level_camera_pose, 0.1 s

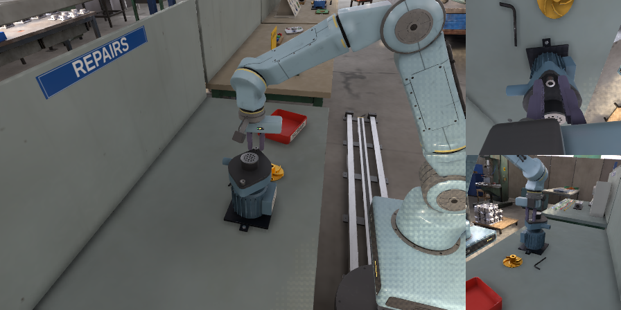R 28 464 650, 0 100 0, 98 0 -18, 20. Camera 648, -3 61 79, 100 6 0
R507616413500600500598500482020

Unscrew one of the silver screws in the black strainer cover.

R507616414500600499580499440020
